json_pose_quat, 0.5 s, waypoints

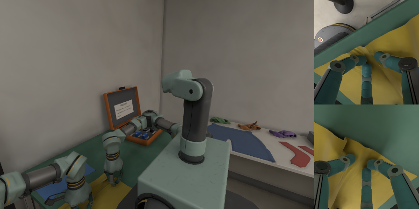R 418 -93 17, -2 0 -100, -100 0 2, 17, tips 0 -31 148, 8 4 147, -8 5 146. L 416 94 16, -1 0 -100, 100 0 -1, 13, tips 0 25 148, 8 -5 147, -9 -5 146. Base. Camera -47 337 622, 46 -84 -28, -87 -48 4
{"right": {"position": [0.418, -0.093, 0.017], "rotation": [0.008, 0.707, -0.707, -0.010], "gripper": 0.017, "thumb": [0.000, -0.031, 0.148], "index": [0.008, 0.004, 0.147], "middle": [-0.008, 0.005, 0.146]}, "left": {"position": [0.416, 0.094, 0.016], "rotation": [0.004, -0.706, -0.709, 0.005], "gripper": 0.013, "thumb": [0.000, 0.025, 0.148], "index": [0.008, -0.005, 0.147], "middle": [-0.009, -0.005, 0.146]}, "base": [0.000, 0.000, 0.000]}

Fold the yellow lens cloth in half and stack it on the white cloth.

{"right": {"position": [0.415, -0.094, 0.017], "rotation": [0.013, 0.708, -0.706, -0.014], "gripper": 0.011, "thumb": [0.000, -0.021, 0.147], "middle": [-0.009, 0.005, 0.146]}, "left": {"position": [0.414, 0.094, 0.017], "rotation": [0.009, -0.706, -0.708, 0.008], "gripper": 0.011, "thumb": [0.000, 0.022, 0.147], "index": [0.009, -0.005, 0.147]}}
